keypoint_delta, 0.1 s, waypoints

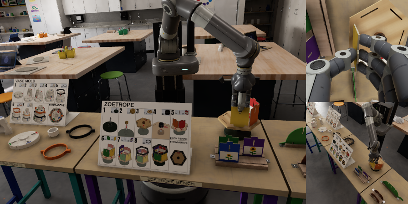R 381 474 960, 4 99 11, 31 -12 94, 0, tips 0 -11 176, 30 10 178, 0 10 178, -30 10 178. Base. Camera 673, -3 40 91, 100 7 0

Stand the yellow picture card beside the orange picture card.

R500510499500500502500500502t500514494i500494497m500490496r500492497 B500500500
